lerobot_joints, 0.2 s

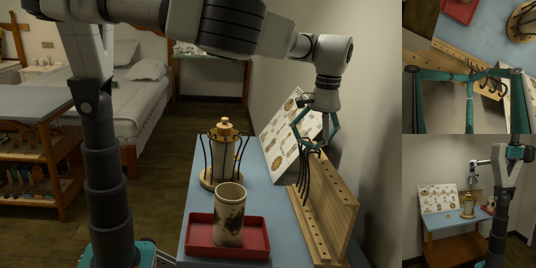R joints 83 28 -97 83 85 -79 -28, 654 -122 210, 0 0 -100, 11 99 0, 0, tips 0 -6 163, 3 5 166, -5 5 166. Torso joints 492. Base. Camera 338 -847 601, 0 91 -42, 100 2 2
{"j1.pos": 83.0, "j2.pos": 27.7, "j3.pos": -96.9, "j4.pos": 82.9, "j5.pos": 84.6, "j6.pos": -79.1, "j7.pos": -27.9, "grip.pos": 0, "thumb_x.pos": 0.0, "thumb_y.pos": -5.7, "thumb_z.pos": 163.5, "index_x.pos": 3.4, "index_y.pos": 5.0, "index_z.pos": 166.0, "middle_x.pos": -5.1, "middle_y.pos": 5.0, "middle_z.pos": 165.7, "t1.pos": 491.6, "forward.pos": 0.0, "left.pos": 0.0, "turn_left.pos": 0.0}

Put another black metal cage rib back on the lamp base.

{"j1.pos": 84.0, "j2.pos": 27.6, "j3.pos": -96.8, "j4.pos": 90.7, "j5.pos": 83.8, "j6.pos": -80.7, "j7.pos": 4.5, "grip.pos": 14, "thumb_x.pos": 0.0, "thumb_y.pos": 14.2, "thumb_z.pos": 149.9, "index_x.pos": -20.2, "index_y.pos": -11.4, "index_z.pos": 146.2, "middle_x.pos": 18.8, "middle_y.pos": -10.3, "middle_z.pos": 146.8, "t1.pos": 491.4, "forward.pos": 0.0, "left.pos": 0.0, "turn_left.pos": 0.0}
